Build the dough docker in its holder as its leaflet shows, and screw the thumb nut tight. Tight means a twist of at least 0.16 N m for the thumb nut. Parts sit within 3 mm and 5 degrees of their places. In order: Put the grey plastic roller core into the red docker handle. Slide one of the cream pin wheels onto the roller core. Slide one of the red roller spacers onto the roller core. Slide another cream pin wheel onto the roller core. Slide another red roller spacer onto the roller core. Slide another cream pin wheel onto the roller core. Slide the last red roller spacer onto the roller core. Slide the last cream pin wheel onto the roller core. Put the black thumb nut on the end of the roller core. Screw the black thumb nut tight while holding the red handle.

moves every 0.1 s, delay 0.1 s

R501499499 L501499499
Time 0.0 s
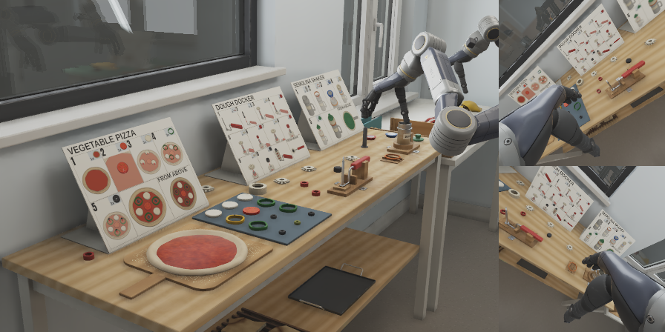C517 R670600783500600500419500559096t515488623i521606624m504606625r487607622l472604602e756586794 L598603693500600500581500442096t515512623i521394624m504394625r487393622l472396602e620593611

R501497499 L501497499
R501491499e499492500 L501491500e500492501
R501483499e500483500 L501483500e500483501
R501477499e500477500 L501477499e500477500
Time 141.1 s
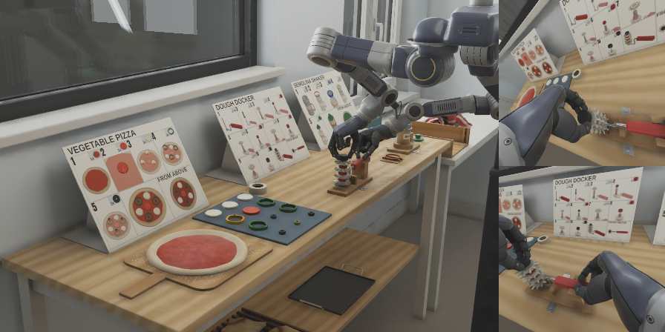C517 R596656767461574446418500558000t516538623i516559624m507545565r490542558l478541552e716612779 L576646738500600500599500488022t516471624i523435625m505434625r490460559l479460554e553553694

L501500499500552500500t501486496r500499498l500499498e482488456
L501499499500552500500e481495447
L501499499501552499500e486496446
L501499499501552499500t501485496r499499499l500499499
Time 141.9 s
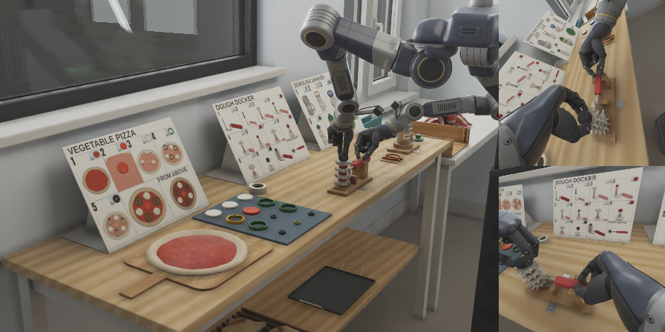C517 R596656767461574446418500558000t516538623i516559624m507545565r490542558l478541552e716612779 L576646738499600500488500401022t515472624i524436626m506434625r490458556l478458551e547536669

L501499501500553499500e501507514
L501499500500553499500t500483495i499507498m501504498r500499500e494523509
L501499500500552500500e490536507
L501500501499552500500e492543512
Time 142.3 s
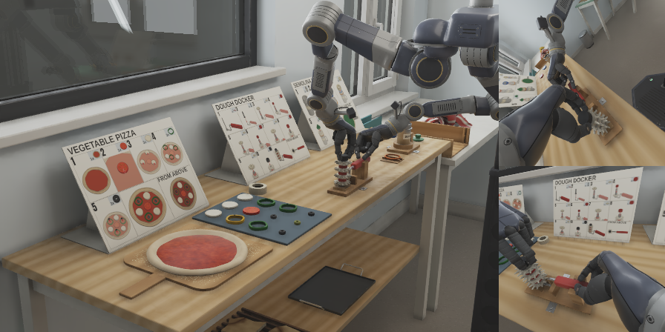C517 R596656767461574446418500558000t516538623i516559624m507545565r490542558l478541552e716613779 L576646738500600501420500439022t515473624i524436626m506435625r490458556l478458551e547537674

L501500501499552500500
L501500501500552500500e507528532
L502499502500552500500t501485496m499507498
L502499501499552501500
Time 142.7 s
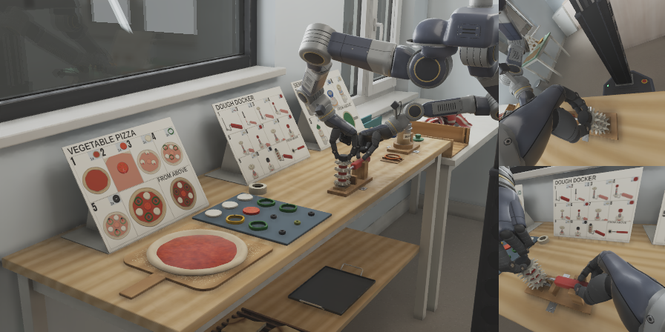C517 R596656767461574446418500558000t516538623i516559624m507545565r490542558l478541552e716612779 L575646738500600501401500515022t514472624i524435626m507434625r490457556l478458551e547552682

L503500501500552501500
L503500501500552500500
L503499501500552500500
L503499501500549501500
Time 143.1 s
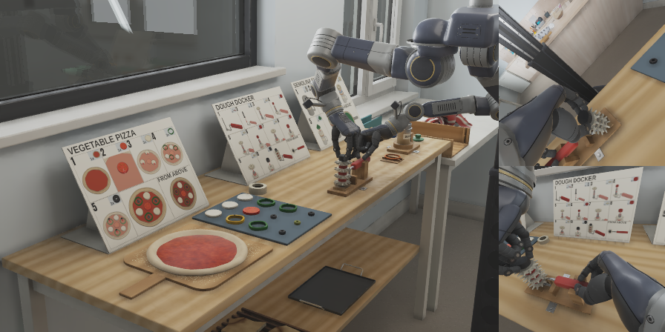C517 R596656767461574445418500558000t516538623i516559624m507545565r490542558l478541552e716613779 L575646738500600501441500581022t515472624i524435626m506434625r490457556l478458551e555555698

L503499501500531501500
L503500500500511500500
L502500500
hold
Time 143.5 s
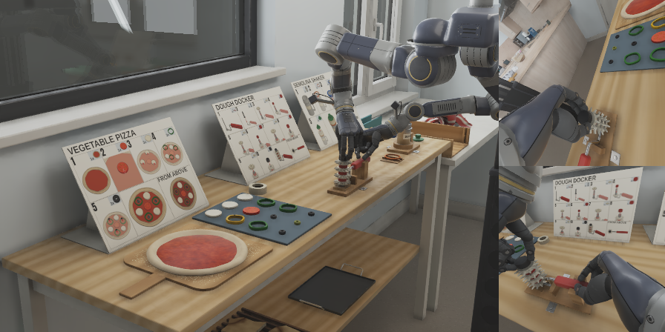C517 R596656767461574445418500558000t516538623i516559624m507545565r490542558l478541552e716612779 L575646738500600500485500599022t515472624i524435626m506434625r490457556l478458551e560553705

Lt501489497i499507498m500505498
Lt500496499i500502499m500502499
Lt500501500i500499500m500499500
Lt500502500i500498500m500498500
Lt500504500i499497500m500497500
Lt500505500i499497500m500496500
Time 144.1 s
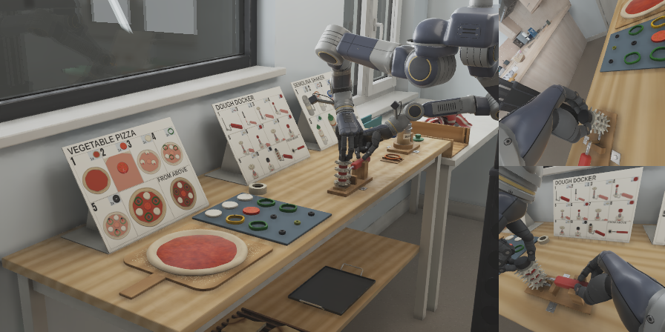C517 R596656767461574446418500558000t516538623i516559624m507545565r490542558l478541552e716612779 L576646738500600500485500599026t515473624i524433626m506432625r490457556l478458551e561553705

Li499495499m500496500r500502504l500502504
Lm500498500r500501504l500501503
L500500498500496500500i500498500r500502507l501502506
L500500498500478500500r500500504l501500503
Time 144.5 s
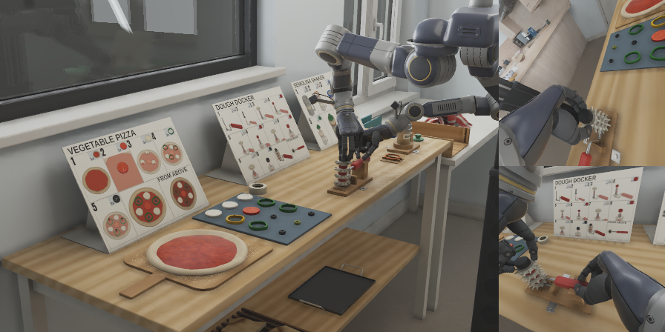C517 R596656767461574445418500558000t516538623i516559624m507545565r490542558l478541552e716613779 L576646738500600500484500599035t515478624i523427625m506428625r490458559l478460554e560554705

L500500498500458500500t500501500r500500503l500500503
L499500498500449500500r500500502l500500502
L499499498501448500500m501500500r500500502e479500470
L500499498501448500500
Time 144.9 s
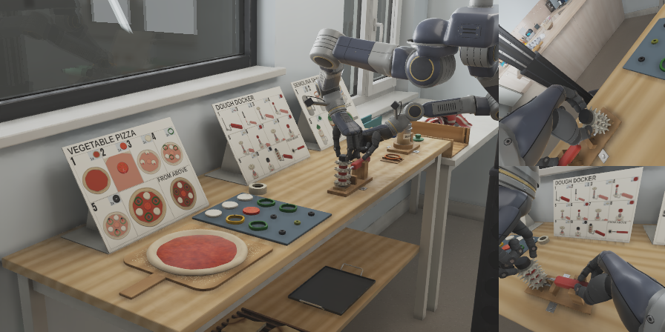C517 R596656767461574445418500558000t516538623i516559624m507545565r490542558l478541552e716613779 L576646738499600500436500577036t515478624i523427626m506428625r490459564l478460558e555556698

L500499498501447500500r500501501l501500501
L501500498501447499500r500501501
L501499499501448499500
L501499499501448500500
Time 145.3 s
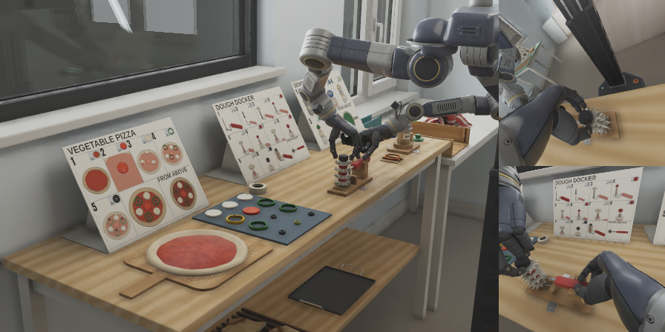C517 R596656767461574445418500558000t516538623i516559624m507545565r490542558l478541552e716612779 L576646738500600500400500498036t515479624i523427626m507428625r490460566l479461559e544552676

L501499498501448500500
L501500498501448500500
L501500499501448500500
L502499499500447500500
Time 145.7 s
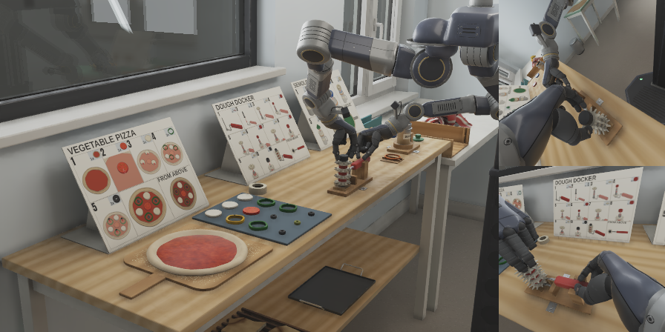C517 R596656767461574446418500558000t516538623i516559624m507545565r490542558l478541552e716612779 L576646738500600499425499434036t515479624i523427626m507428625r490460566l479460559e543546666

L502499499500449500500
L501499500501455500500e520472534
L500499500501462501500e514487527
L500500499500464501500e507499520
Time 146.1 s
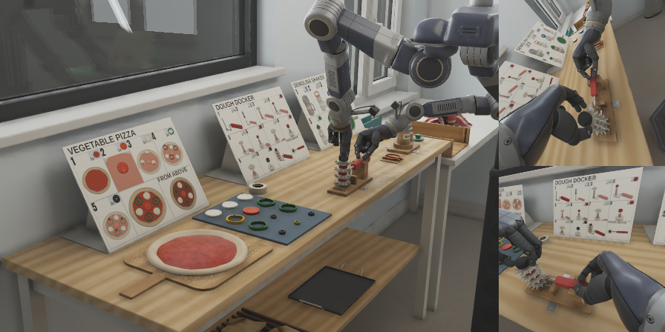C517 R596656767461574445418500558000t516538623i516559624m507545565r490542558l478541552e716612779 L576646738501600500491500400036t515479624i523427626m507428625r490460566l479460559e550531675

L500500499500458501500e499514515
L501500498500452501500e489535508
L502501497499449500500
L502501498499448500500
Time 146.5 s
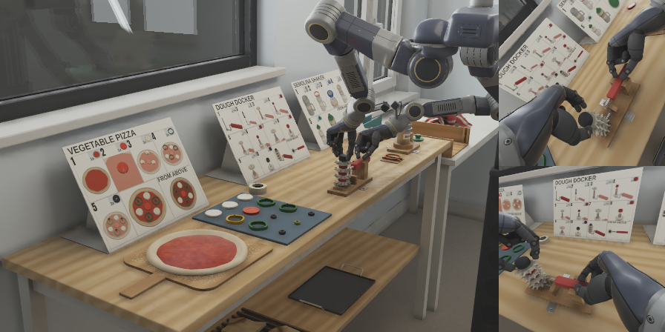C517 R596656767461574446418500558000t516538623i516559624m507545565r490542558l478541552e716613779 L576646738500600501553501415036t515479624i523427626m507428625r490460566l479460559e549537680

L502500500499448500500e508530533
L502500501500448500500
L502500501500448500500e512528527
L502500500500448500500
